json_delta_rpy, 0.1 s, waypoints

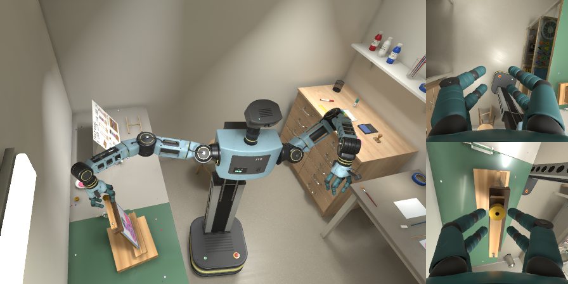R 215 -692 416, 0 28 -96, -38 89 26, 35, tips 18 -26 131, 19 25 131, -19 25 131, -19 -25 131. L 339 335 612, 31 0 -95, 26 -96 9, 36, tips 19 26 131, 19 -26 131, -19 -26 131, -19 26 131. Base. Camera 998 -429 1589, -69 18 -70, 13 98 12

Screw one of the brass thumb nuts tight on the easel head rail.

{"right": {"position": {"x": -2.0, "y": 0.3, "z": 0.0}, "rotation": {"roll": 0.0, "pitch": 0.1, "yaw": -0.5}, "grip": 0.25, "thumb": {"thumb_x": 0.0, "thumb_y": 2.0, "thumb_z": 0.0}, "index": {"index_x": 0.0, "index_y": -2.0, "index_z": 0.0}, "middle": {"middle_x": 0.0, "middle_y": -2.0, "middle_z": 0.0}, "ring": {"ring_x": 0.0, "ring_y": 2.0, "ring_z": 0.0}}, "left": {"position": {"x": -0.8, "y": -0.1, "z": -0.2}, "rotation": {"roll": -0.4, "pitch": -0.3, "yaw": -0.2}, "thumb": {"thumb_x": 0.0, "thumb_y": 0.2, "thumb_z": -0.1}, "index": {"index_x": 0.0, "index_y": -1.1, "index_z": 0.0}, "middle": {"middle_x": 0.0, "middle_y": 0.1, "middle_z": 0.0}, "ring": {"ring_x": 0.0, "ring_y": 0.7, "ring_z": -0.9}}, "base": {"forward": -0.2, "left": -0.1, "turn_left": 0.0}}
